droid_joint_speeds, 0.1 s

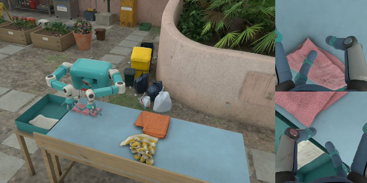R joints 98 23 -66 70 89 -96 71, 552 -15 852, 0 1 -100, 100 -8 -1, 27, tips 0 -20 123, 96 0 109, 0 20 123, -96 0 109. L joints 94 51 -72 84 96 -91 -131, 575 198 853, 0 -2 -100, 100 -7 1, 27, tips 0 20 123, 94 0 111, 0 -20 123, -96 0 108. Torso joints 287. Base. Camera 1991 864 2095, -83 -15 -54, -21 98 5

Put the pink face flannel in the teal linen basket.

[-0.03, 0.05, 0.03, 0.21, 0.03, -0.03, -0.06, 0.70, 0.000, -0.081, 0.000, 0.000, 0.000, 0.000, 0.000, 0.079, 0.005, 0.000, 0.000, 0.000, -0.02, 0.10, 0.04, 0.23, 0.02, -0.01, -0.10, 0.70, 0.000, 0.082, 0.008, 0.000, 0.000, 0.000, 0.000, -0.075, 0.006, 0.000, 0.000, 0.000, 0.000, 0.000, 0.000, 0.00]
